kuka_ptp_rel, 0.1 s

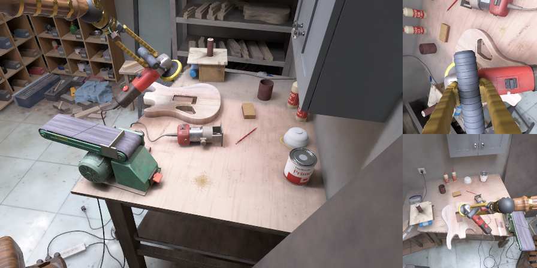R joints -30 22 87 -33 40 142, 957 410 335, 65 -2 -76, -76 3 -65, 38. Camera 501 -690 908, 43 62 -66, 83 -55 2

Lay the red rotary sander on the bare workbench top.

PTP_REL {A1 -0.54, A2 0.44, A3 -1.19, A4 -1.54, A5 2.69, A6 3.33}
GRIP(27.5)
